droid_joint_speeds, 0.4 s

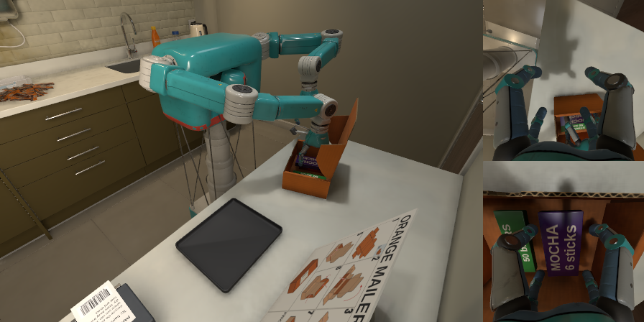R joints 86 7 -80 56 86 -80 0, 493 41 843, -1 0 -100, 43 90 0, 99, tips 0 -56 123, 56 0 123, 0 57 123, -56 0 124. L joints 81 57 -76 125 -97 85 148, 383 184 925, 11 4 -99, 45 89 9, 86, tips 0 49 123, 50 0 123, 0 -50 123, -49 0 123. Torso joints 425. Base. Camera 795 -690 1377, -55 60 -58, 75 66 -3

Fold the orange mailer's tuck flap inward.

[0.14, 0.08, 0.00, 0.10, 0.13, -0.06, 0.05, 0.21, 0.000, 0.000, 0.000, 0.000, 0.000, 0.000, 0.000, 0.000, 0.000, 0.000, 0.000, 0.000, 0.01, 0.00, 0.01, 0.00, 0.01, 0.01, 0.00, 0.32, 0.000, 0.000, 0.000, 0.000, 0.000, 0.000, 0.000, 0.000, 0.000, 0.000, 0.000, 0.000, -0.004, 0.000, 0.000, 0.000]
